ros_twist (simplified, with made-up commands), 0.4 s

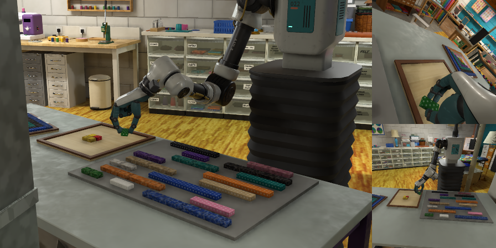R 430 -425 901, 3 -11 -99, 48 -87 11, 18, tips 15 29 125, 24 62 126, 7 63 125, -10 41 58, -22 41 52. Base. Camera 1543 470 1316, -82 -50 -27, -52 86 0

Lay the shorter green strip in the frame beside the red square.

twist: {linear: {x: 0.019, y: -0.094, z: -0.001}, angular: {x: -0.05, y: -0.04, z: -0.69}}
gripper: {position: 0.003}
thumb: {thumb_x: 0.000, thumb_y: 0.000, thumb_z: 0.000}
index: {index_x: 0.000, index_y: 0.000, index_z: 0.000}
middle: {middle_x: 0.000, middle_y: 0.000, middle_z: 0.000}
ring: {ring_x: 0.000, ring_y: 0.000, ring_z: 0.000}
little: {little_x: 0.000, little_y: 0.000, little_z: 0.000}
cmd_vel: {linear: {x: 0.000, y: 0.000}, angular: {z: 0.000}}
